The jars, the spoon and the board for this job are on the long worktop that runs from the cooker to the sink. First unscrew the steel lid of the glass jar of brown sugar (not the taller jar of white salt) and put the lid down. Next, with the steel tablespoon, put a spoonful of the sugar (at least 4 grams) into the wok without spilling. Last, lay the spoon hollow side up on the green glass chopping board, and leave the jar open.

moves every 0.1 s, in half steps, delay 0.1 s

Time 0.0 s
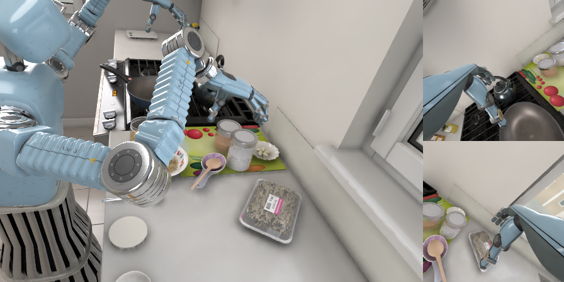C536 R531595412500600500597500525108t516523626i525655627m507655627r489656622l472656603e482585337 L469576529500600500403500475108t516477626i525345627m507345627r489344622l472344603e386587534

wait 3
R500502500e498496497 Le498500501
Re497494495 L500502500e497500502
Re497492495 Le497500502
Re497490495 Le497500502
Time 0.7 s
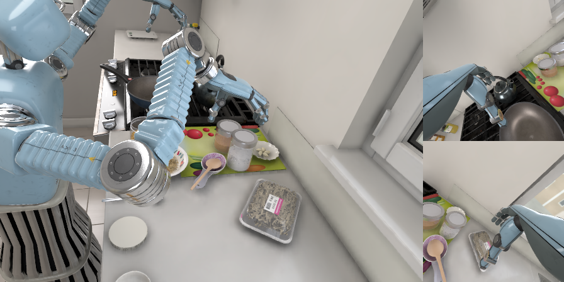C536 R531595412500600500597500525108t516523626i525655627m507655627r489656622l472656603e481584336 L469576529500600500403500475108t516477626i525345627m507345627r489344622l472344603e385587535

Re495488493 Le497498502
Re494486492 Le497496502
Re494486492 Le497496502
Re493484493 Le496496501
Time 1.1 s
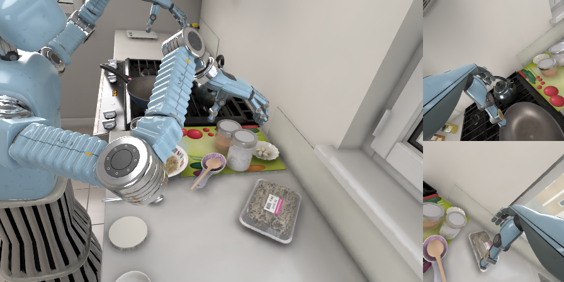C536 R531595412500600500597500525108t516523626i525655627m507655627r489656622l472656603e480581335 L469576529500600500403500475108t516477626i525345627m507345627r489344622l472344603e384586535

Re493482493 Le496496501
Re492480491 Le493494500
R499502498e492480491 L499502498e490492500
Re492480491 Le492494498
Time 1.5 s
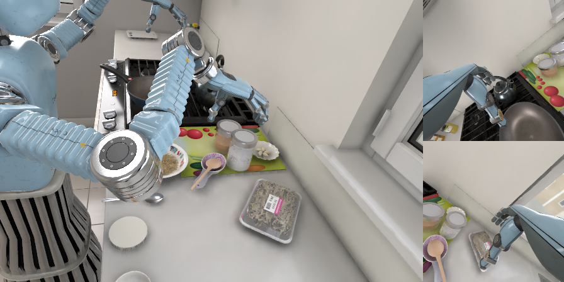C536 R531595412500600500597500525108t516523626i525655627m507655627r489656622l472656603e479577333 L469576529500600500403500475108t516477626i525345627m507345627r489344622l472344603e383585535

Re493478493 Le493494497
Re493478493 Le491492497
Re494482495 Le491492497
Re494484495 Le491492497
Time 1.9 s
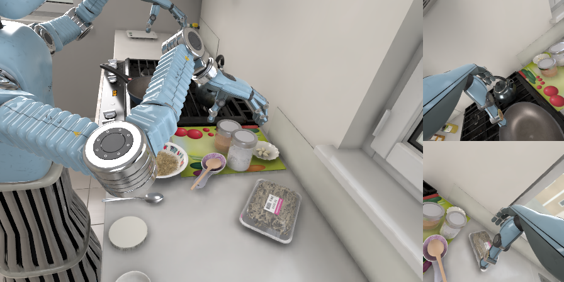C536 R531595412500600500597500525108t516523626i525655627m507655627r489656622l472656603e477572331 L469576529500600500403500475108t516477626i525345627m507345627r489344622l472344603e381583534

Re495484496 Le489490495
Re494480495 Le489490495
Re494480495 Le491492494
Re495482496 Le491490494
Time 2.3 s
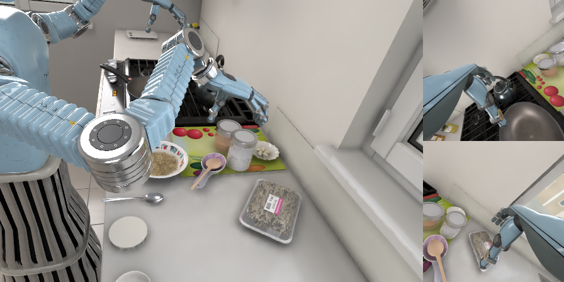C536 R531595412500600500597500525108t516523626i525655627m507655627r489656622l472656603e476568330 L469576529500600500403500475108t516477626i525345627m507345627r489344622l472344603e379582533

R500498500e495482496 L500498500e488490494
Re493482497 Le488490494
Re493480497 Le487488492
Re493480497 Le487488492
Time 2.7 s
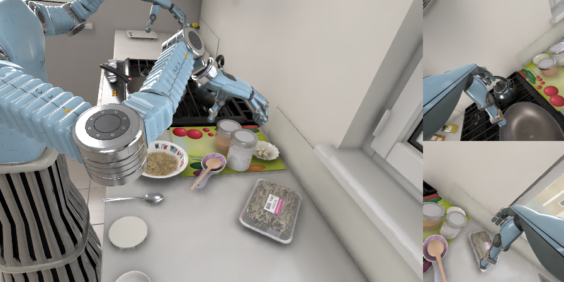C536 R531595412500600500597500525108t516523626i525655627m507655627r489656622l472656603e474564330 L469576530500600500403500475108t516477626i525345627m507345627r489344622l472344603e376579532

Re495482496 Le490490492
R499500498e496486498 L499500498e491492494
Re496488498 L499498498e494492495
Le495492496
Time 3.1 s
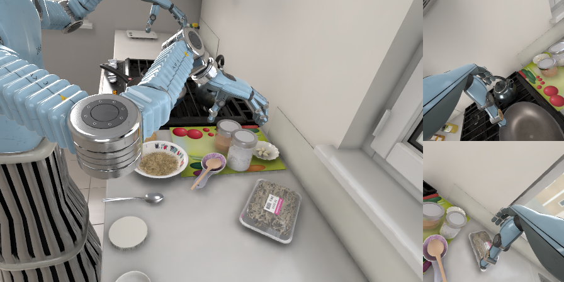C536 R531595412500600500597500525108t516523626i525655627m507655627r489656622l472656603e473560329 L468576529500600500403500475108t516477626i525345627m507345627r489344622l472344603e374577530

hold
Re500496500 L500498500e499496498
hold
hold
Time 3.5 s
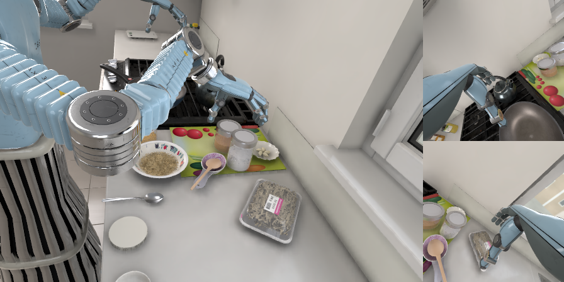C536 R531595412500600500597500525108t516523626i525655627m507655627r489656622l472656603e473560329 L469576529500600500403500475108t516477626i525345627m507345627r489344622l472344603e374576530

hold
hold
L510506493496498498500
L521516485489496495500
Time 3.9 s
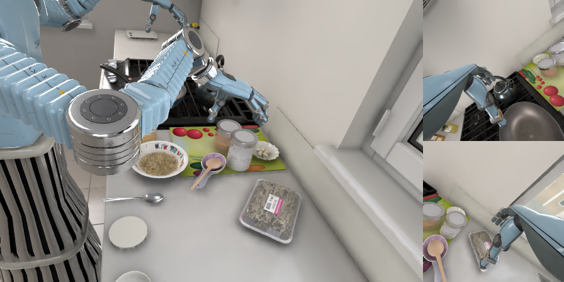C536 R531595412500600500597500525108t516523626i525655627m507655627r489656622l472656603e473560329 L469577529500600499403500474108t516477626i525345627m507345627r489344622l472344603e374577530

R500498500 L539530473480496492500
L554542462473494489500
L559548459469492487500
L560548461469492487500
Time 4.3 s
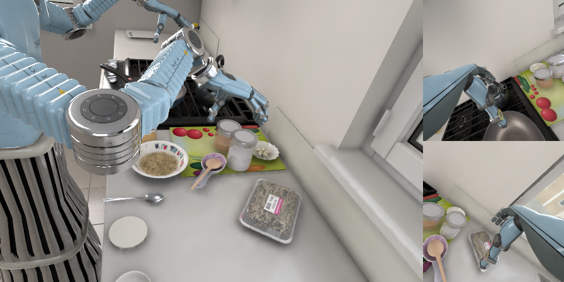C536 R531595412500600500597500525108t516523626i525655627m507655627r489656622l472656603e473560329 L482586520509597477405502469108t516477626i525345627m507345627r489344622l472344603e380586526

L560548461469490487500
L561550458469490487500
L561552458469492487500
L562552457468492486500
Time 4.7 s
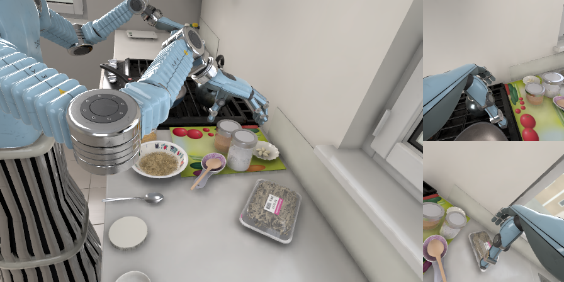C536 R531595412500600500597500525108t516523626i525655627m507655627r489656622l472656603e473560329 L496597510519588456407502463108t516477626i525345627m507345627r489344622l472344603e388598518

L562552457468490486500
L560552456469490487500
L560552456471490486500
L562554457468490486500
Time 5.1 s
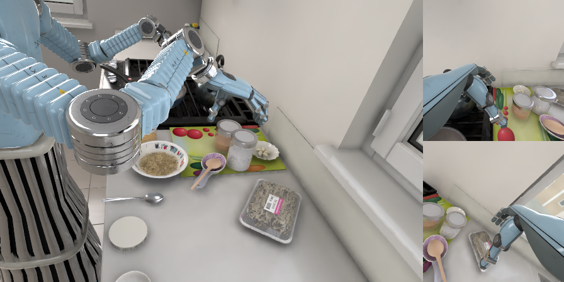C536 R531595412500600500597500525108t516523626i525655627m507655627r489656622l472656603e473560329 L508607501529575441410501457108t516477626i525345627m507345627r489344622l472344603e394609506

L559558459469492487500
L556564461472492488500
L551572465474494487500
L546578468475496485500
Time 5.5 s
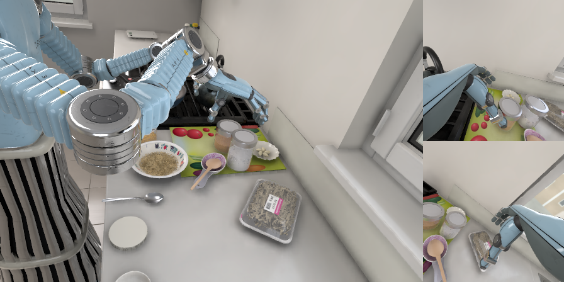C536 R531595412500600500597500525108t516523626i525655627m507655627r489656622l472656603e473560329 L523622490539555426412500453108t516477626i525345627m507345627r489344622l472344603e399617493

L544582472476498487500
L542580473478498489500
L532562480484498491500
L519542489491498494500
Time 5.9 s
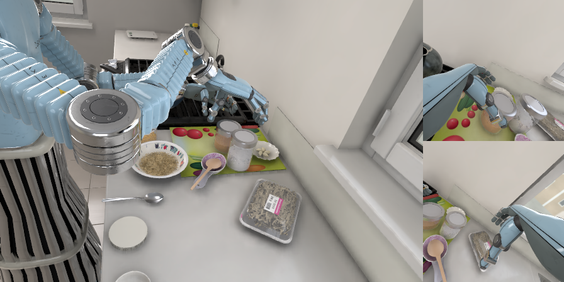C536 R531595412500600500597500525108t516523626i525655627m507655627r489656622l472656603e473560329 L531635485543541420412500453108t516477626i525345627m507345627r489344622l472344603e405618487

L508520497495498496500
hold
hold
hold
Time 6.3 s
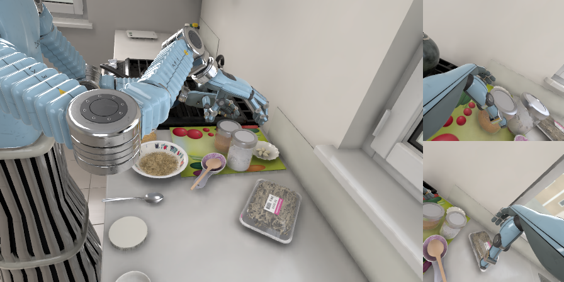C536 R531595412500600500597500525108t516523626i525655627m507655627r489656622l472656603e473560329 L532637484544539419412500452108t516477626i525345627m507345627r489344622l472344603e406619485

L504512495
L509526489
L514540481
L516550474501500502500
